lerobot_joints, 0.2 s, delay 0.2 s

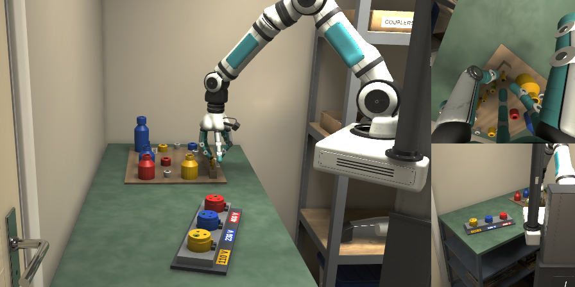R joints -7 34 105 0 41 -18, 583 62 96, 0 0 -100, 91 41 0, 27, tips 0 -26 147, 113 -37 129, 12 16 147, -12 16 147, -112 -36 131. Torso joints 728. Base. Camera -265 1391 581, 51 -81 -27, -84 -55 4
{"j1.pos": -6.6, "j2.pos": 33.7, "j3.pos": 105.0, "j4.pos": 0.2, "j5.pos": 41.0, "j6.pos": -17.6, "grip.pos": 17, "thumb_x.pos": 0.0, "thumb_y.pos": -25.6, "thumb_z.pos": 146.9, "index_x.pos": 112.7, "index_y.pos": -36.6, "index_z.pos": 129.0, "middle_x.pos": 12.0, "middle_y.pos": 15.9, "middle_z.pos": 147.3, "ring_x.pos": -11.7, "ring_y.pos": 15.9, "ring_z.pos": 147.1, "little_x.pos": -111.5, "little_y.pos": -36.0, "little_z.pos": 130.5, "t1.pos": 728.1, "forward.pos": 0.0, "left.pos": 0.0, "turn_left.pos": 0.0}

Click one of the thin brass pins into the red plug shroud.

{"j1.pos": -6.7, "j2.pos": 33.7, "j3.pos": 105.0, "j4.pos": 0.1, "j5.pos": 41.1, "j6.pos": -17.7, "grip.pos": 12, "thumb_x.pos": 0.0, "thumb_y.pos": -18.2, "thumb_z.pos": 145.0, "index_x.pos": 113.7, "index_y.pos": -36.6, "index_z.pos": 129.0, "middle_x.pos": 9.0, "middle_y.pos": 12.6, "middle_z.pos": 145.2, "ring_x.pos": -8.9, "ring_y.pos": 12.2, "ring_z.pos": 145.1, "little_x.pos": -112.8, "little_y.pos": -36.6, "little_z.pos": 129.7, "t1.pos": 728.1, "forward.pos": 0.0, "left.pos": 0.0, "turn_left.pos": 0.0}
